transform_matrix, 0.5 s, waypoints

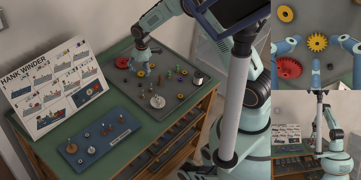R 487 79 41, -1 0 -100, -37 93 0, 56, tips 0 -36 146, 31 18 147, -31 18 147. Base. Camera -310 821 1162, 49 -43 -76, -66 -75 0
matrix: -0.929 -0.370 -0.011 0.487 -0.370 0.929 -0.003 0.079 0.011 0.002 -1.000 0.041; gripper: 0.056; thumb: 0.000 -0.036 0.146; index: 0.031 0.018 0.147; middle: -0.031 0.018 0.147
base: 0.000 0.000 0.000

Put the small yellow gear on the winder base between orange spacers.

matrix: -0.929 -0.370 -0.008 0.486 -0.370 0.929 -0.004 0.080 0.009 -0.001 -1.000 0.018; index: 0.031 0.018 0.146; middle: -0.031 0.018 0.146
